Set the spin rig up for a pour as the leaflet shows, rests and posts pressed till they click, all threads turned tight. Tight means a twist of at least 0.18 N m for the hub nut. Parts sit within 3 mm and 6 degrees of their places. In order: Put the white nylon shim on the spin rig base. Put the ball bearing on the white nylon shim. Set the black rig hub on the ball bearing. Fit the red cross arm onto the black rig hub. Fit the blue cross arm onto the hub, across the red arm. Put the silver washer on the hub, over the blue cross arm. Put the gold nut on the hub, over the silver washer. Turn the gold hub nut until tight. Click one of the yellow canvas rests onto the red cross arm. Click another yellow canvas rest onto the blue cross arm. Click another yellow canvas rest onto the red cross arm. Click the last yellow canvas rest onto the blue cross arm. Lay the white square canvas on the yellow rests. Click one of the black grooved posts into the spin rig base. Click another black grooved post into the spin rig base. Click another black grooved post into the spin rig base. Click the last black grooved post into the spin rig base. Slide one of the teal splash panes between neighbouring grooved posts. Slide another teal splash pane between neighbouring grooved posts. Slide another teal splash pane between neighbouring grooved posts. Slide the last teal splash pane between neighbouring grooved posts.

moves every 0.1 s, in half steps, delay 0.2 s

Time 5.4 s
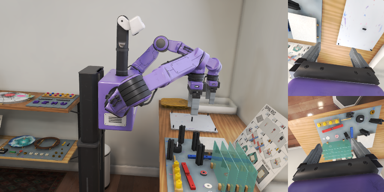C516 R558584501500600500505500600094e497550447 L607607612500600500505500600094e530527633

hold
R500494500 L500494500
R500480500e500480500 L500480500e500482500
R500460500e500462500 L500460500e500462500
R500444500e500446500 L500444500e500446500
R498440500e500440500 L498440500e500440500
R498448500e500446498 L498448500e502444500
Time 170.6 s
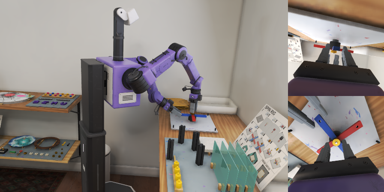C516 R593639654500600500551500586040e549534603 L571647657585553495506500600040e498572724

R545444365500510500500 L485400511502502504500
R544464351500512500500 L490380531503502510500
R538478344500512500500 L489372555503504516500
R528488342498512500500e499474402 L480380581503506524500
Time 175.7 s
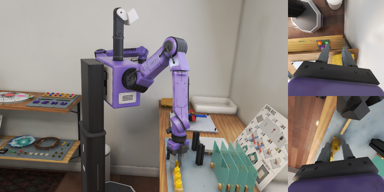C516 R547656506500600500582500557037e538522534 L501607737500600500531500595040e418564747

hold
hold
R500492500
R500480500
R500454500
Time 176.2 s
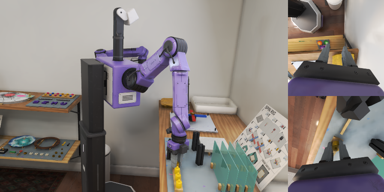C516 R547656506500600500582500557022e538522534 L501607737500600500531500595040e418564747

R498426500e491456565
R506396504e491444597
R517374509500498500500e497444626
R541372524500496500500e501454642
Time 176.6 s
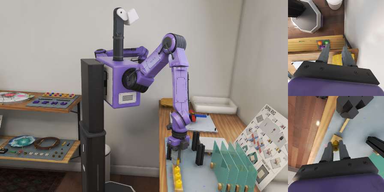C516 R547649505500600500582500557022e536519538 L501607737500600500531500595040e418564747

R568384540502492500500e503470640
R593408561502488502500e505484626
R610432578502486502500e504494608
R617452592502484502500e505502594
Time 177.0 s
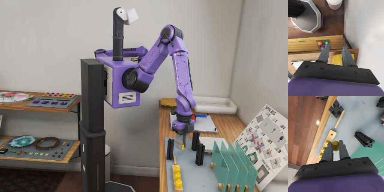C516 R553630509501600499581500559022e536511557 L501607737500600500531500595040e418564747

R616470604502484500500e506506582
R612482614502484500500
R607492623502484500500
R599498629500484500500
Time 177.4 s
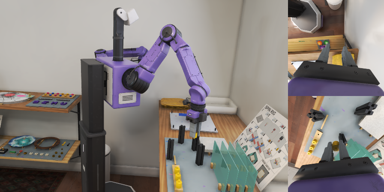C516 R572622525500600500575500566022e537511576 L501607737500600500531500595040e418564747

R591500633500484498500
R581502640502484498500
R574500644502484498500
R566500649502484500500
